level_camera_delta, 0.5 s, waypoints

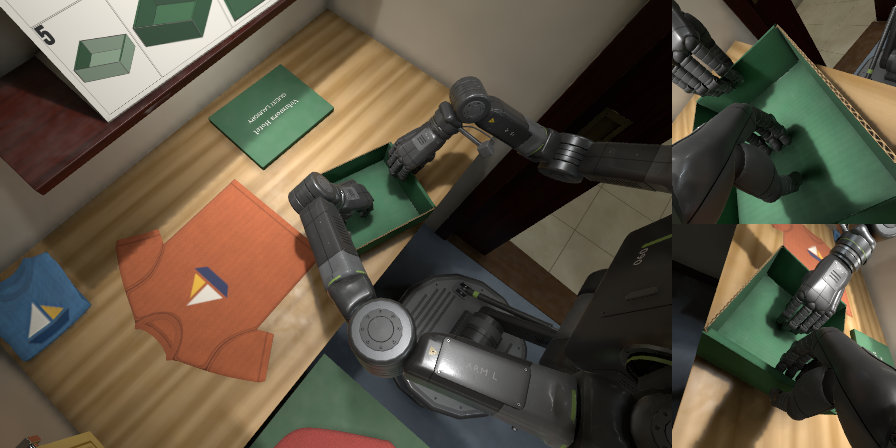R 227 785 437, 5 100 3, -88 5 -48, 19, tips 15 31 124, 21 65 125, 4 66 125, -12 66 121, -28 68 109. L 92 839 341, 0 100 0, -88 0 -48, 36, tips 15 -21 124, 21 -72 126, 4 -72 125, -13 -73 122, -27 -75 109. Base. Camera 857, 6 93 36, 100 -6 0

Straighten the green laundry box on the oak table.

R504471496496500505492t500503500i500495500m500494500r500496500l500495500 L501515496500500500503t499501500i500496500m500499500r500501500l500500500 B500501500
